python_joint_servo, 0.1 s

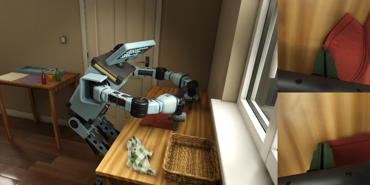R joints 119 24 -92 78 87 -85 -37, 596 -129 785, 0 0 -100, -100 -2 0, 3. L joints 120 22 -94 52 90 -84 119, 680 227 785, 1 1 -100, -100 1 -1, 2. Torso joints 312. Base. Camera 641 -1340 1508, -23 90 -37, 97 26 3
right.servo_j([2.077, 0.422, -1.613, 1.368, 1.524, -1.485, -0.642])
right.gripper.move(0.003)
left.servo_j([2.094, 0.387, -1.644, 0.901, 1.579, -1.461, 2.080])
left.gripper.move(0.002)
torso.move(0.312)
base.move(0.000, 0.000, 0.000)

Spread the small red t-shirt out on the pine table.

right.servo_j([2.080, 0.425, -1.611, 1.375, 1.526, -1.491, -0.638])
right.gripper.move(0.000)
left.servo_j([2.105, 0.393, -1.638, 0.914, 1.581, -1.478, 2.086])
left.gripper.move(0.000)
